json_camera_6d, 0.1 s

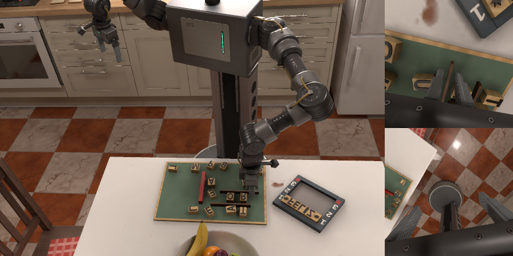R -324 -294 1594, 10 74 66, -66 -45 60, 110. L 227 238 1535, 10 74 67, -12 68 -73, 22. Camera 1999, -10 -74 -66
{"right": {"position": [-0.324, -0.294, 1.594], "rotation": [-0.748, 0.498, -0.440, -0.656, -0.452, 0.604], "gripper": 0.110}, "left": {"position": [0.227, 0.238, 1.535], "rotation": [0.987, 0.002, -0.158, -0.118, 0.675, -0.728], "gripper": 0.022}}

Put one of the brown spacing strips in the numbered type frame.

{"right": {"position": [-0.324, -0.294, 1.594], "rotation": [-0.748, 0.497, -0.439, -0.656, -0.453, 0.604], "gripper": 0.110}, "left": {"position": [0.227, 0.238, 1.535], "rotation": [0.987, 0.003, -0.158, -0.118, 0.674, -0.729], "gripper": 0.000}}
